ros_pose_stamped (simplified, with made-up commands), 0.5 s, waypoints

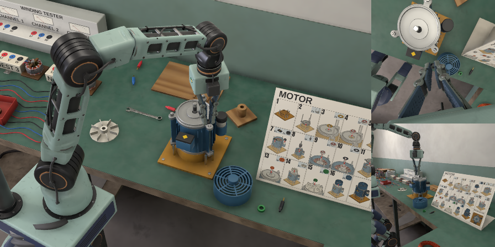R 387 -244 251, 0 0 -100, 70 -71 -1, 9. Camera -557 -752 1358, 58 36 -73, 51 -86 -2
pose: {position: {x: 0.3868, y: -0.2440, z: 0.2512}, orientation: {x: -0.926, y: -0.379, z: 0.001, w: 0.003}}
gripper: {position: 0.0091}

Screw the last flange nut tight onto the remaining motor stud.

pose: {position: {x: 0.4162, y: -0.2318, z: 0.2401}, orientation: {x: -0.759, y: -0.651, z: 0.001, w: 0.002}}
gripper: {position: 0.0002}
